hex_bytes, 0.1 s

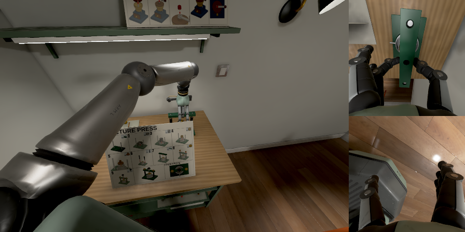R 333 1123 -195, 15 99 4, 69 -7 -72, 126, tips 0 -75 145, 23 74 147, 0 74 147, -23 74 147. L 49 486 589, 0 100 -1, -9 1 100, 23, tips 0 20 144, 23 -78 145, 0 -20 146, -23 -79 145. Base. Head 20 41. Camera 1498, 0 65 76, 100 0 0

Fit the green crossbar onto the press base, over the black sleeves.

8008008008008008000008008008008008008008008008008008008007FF804810800800800EF9800800800800800800800800800800800800800800800800800
